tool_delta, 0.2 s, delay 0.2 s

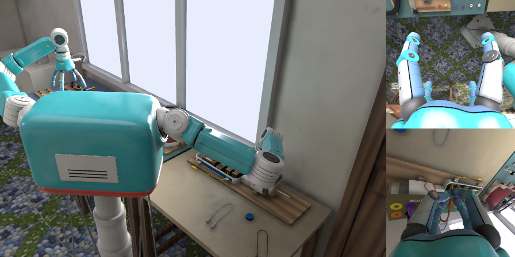R 250 858 1142, -34 90 28, -32 -39 86, 4, tips 0 -3 121, 7 0 123, 0 15 120, -13 0 120. L -557 572 1367, 0 100 0, 100 0 -5, 126, tips 0 73 123, 73 0 123, 0 -73 123, -73 0 123. Base. Camera 1046, 1 50 87, 100 -2 0

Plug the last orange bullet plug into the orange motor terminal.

R418459447485463446496t500514491i475500482m500482490r516500490 L500500500 B500500500
